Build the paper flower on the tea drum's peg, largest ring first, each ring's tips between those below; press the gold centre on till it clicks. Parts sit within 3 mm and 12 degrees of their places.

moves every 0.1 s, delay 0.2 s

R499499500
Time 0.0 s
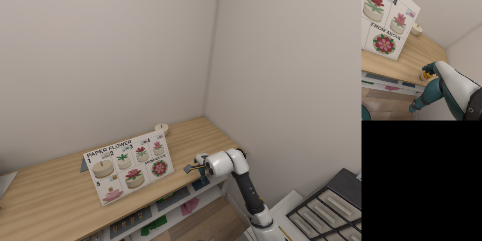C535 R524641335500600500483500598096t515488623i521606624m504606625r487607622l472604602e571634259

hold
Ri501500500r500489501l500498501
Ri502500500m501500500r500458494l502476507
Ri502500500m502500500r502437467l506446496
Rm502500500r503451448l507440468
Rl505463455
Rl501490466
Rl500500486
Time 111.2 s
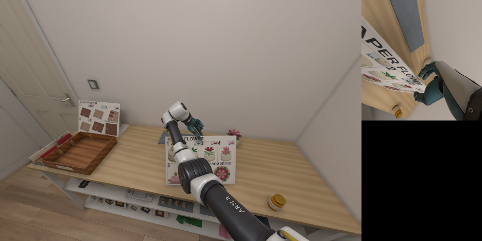C535 R529619380561566456518542589042t515518624i524575626m506575625r490540566l478539560e512594305

R521462493504500500500
R524467486505501501500
R522473486504501501500
R517479488503500500500
R512486491502500500500
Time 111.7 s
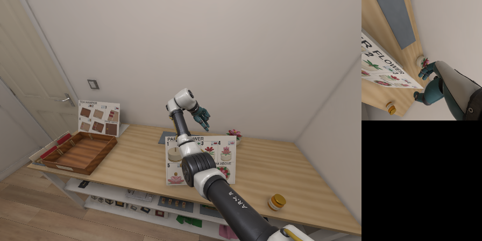C535 R537605379560569460518537591042t515518624i524575626m506575625r490540566l478539560e514593307

R506491495
hold
R499498498500500499500
hold
hold
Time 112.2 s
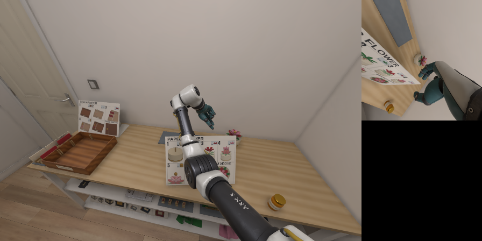C535 R541600376559571461518535592042t515518624i524575626m506575625r490540566l478539560e516595306

R499498499
hold
hold
hold
hold
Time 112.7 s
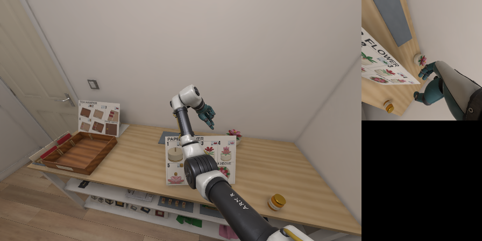C535 R541600376560570461518535592042t515518624i524575626m506575625r490540566l478539560e516595306

hold
hold
hold
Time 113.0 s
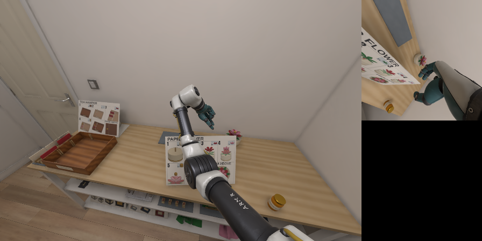C535 R541600376560570461518535592042t515518624i524575626m506575625r490540566l478539560e516595306

hold
hold
hold
hold
hold
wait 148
done
